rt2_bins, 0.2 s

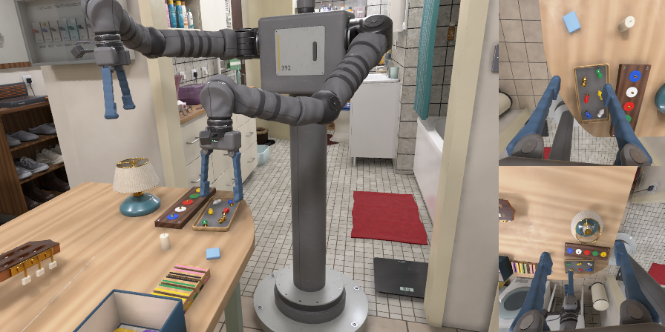R 644 -335 307, 0 0 -100, -91 -42 0, 124. L 638 -47 94, 14 0 -99, 0 -100 0, 84. Camera 1358 396 453, -85 -42 -32, -42 90 -6

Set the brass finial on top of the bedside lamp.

0 128 128 128 128 128 128 0 127 123 112 128 129 127 165
